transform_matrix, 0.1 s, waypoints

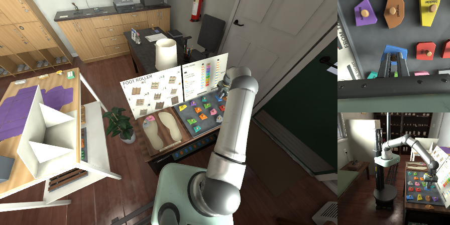R 713 -141 67, 1 0 -100, -83 -56 0, 11. Base. Head 10 54. Camera 5 162 734, 58 10 -81, 17 -99 0
matrix: 0.562 -0.827 0.007 0.713 -0.827 -0.562 -0.003 -0.141 0.006 -0.004 -1.000 0.067; gripper: 0.011
base: 0.000 0.000 0.000
head: 0.169 0.943

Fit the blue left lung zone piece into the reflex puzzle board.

matrix: 0.700 -0.714 0.005 0.674 -0.714 -0.700 -0.002 -0.082 0.005 -0.002 -1.000 0.091; gripper: 0.000
head: 0.159 0.943
